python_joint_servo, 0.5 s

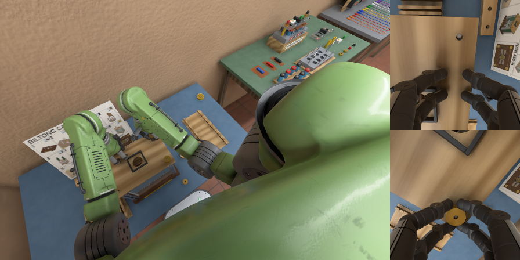R joints -21 -9 57 69 109 160 95, 459 -49 1013, 0 0 -100, 81 59 -1, 4, tips 19 -10 145, 18 10 145, -18 9 145, -18 -7 145. L joints -13 -27 82 54 126 140 -40, 455 111 1014, 1 0 -100, 100 2 1, 20, tips 18 18 146, 18 -19 147, -18 -19 147, -18 17 146. Torso joints 827. Base. Camera 83 -36 1655, 40 -26 -88, -56 -83 0
right.servo_j([-0.374, -0.163, 0.987, 1.212, 1.908, 2.793, 1.657])
right.gripper.move(0.004)
right.move_thumb(0.019, -0.010, 0.145)
right.move_index(0.018, 0.010, 0.145)
right.move_middle(-0.018, 0.009, 0.145)
right.move_ring(-0.018, -0.007, 0.145)
left.servo_j([-0.228, -0.473, 1.437, 0.948, 2.201, 2.439, -0.692])
left.gripper.move(0.020)
left.move_thumb(0.018, 0.018, 0.146)
left.move_index(0.018, -0.019, 0.147)
left.move_middle(-0.018, -0.019, 0.147)
left.move_ring(-0.018, 0.017, 0.146)
torso.move(0.827)
base.move(0.000, 0.000, 0.000)

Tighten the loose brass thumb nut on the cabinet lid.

right.servo_j([-0.377, -0.224, 1.138, 1.086, 2.012, 2.674, 1.069])
right.gripper.move(0.021)
right.move_thumb(0.019, -0.018, 0.146)
right.move_index(0.018, 0.018, 0.147)
right.move_middle(-0.018, 0.019, 0.147)
right.move_ring(-0.018, -0.019, 0.146)
left.servo_j([-0.228, -0.473, 1.389, 0.972, 2.229, 2.394, -0.656])
left.gripper.move(0.035)
left.move_index(0.018, -0.033, 0.151)
left.move_middle(-0.018, -0.017, 0.148)
left.move_ring(-0.018, 0.018, 0.146)
torso.move(0.826)
